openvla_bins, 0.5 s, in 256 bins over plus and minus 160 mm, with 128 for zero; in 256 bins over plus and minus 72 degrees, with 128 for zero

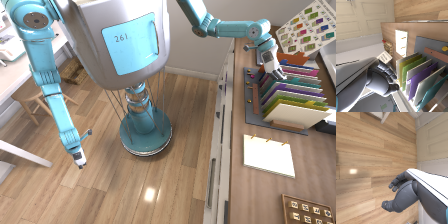R -477 246 850, -46 21 86, 30 95 -7, 40, tips 15 19 125, 21 74 125, 4 75 126. L 499 -164 687, 82 39 42, 21 -89 41, 11, tips 14 -34 124, 22 -60 125, 4 -60 125. Base. Camera 1464, 0 -55 -84

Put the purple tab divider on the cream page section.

128 128 128 128 128 128 108 128 128 128 128 128 128 128 128 128 149 139 140 116 127 131 30 128 128 128 128 128 128 128 128 128 128 128 128
